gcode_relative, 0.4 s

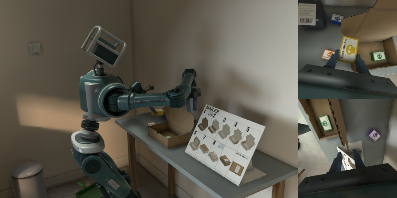R 506 -201 228, 2 -8 -100, 99 14 1, 33. L 384 85 150, 56 -8 -82, -16 -99 -1, 49. Base. Camera -341 -1704 811, 34 89 -29, 93 -37 -3

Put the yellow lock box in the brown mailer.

T2 G91 G1 X-4.9 Y-85.4 Z-22.9 A0.0 B-0.3 C15.0 S43.0
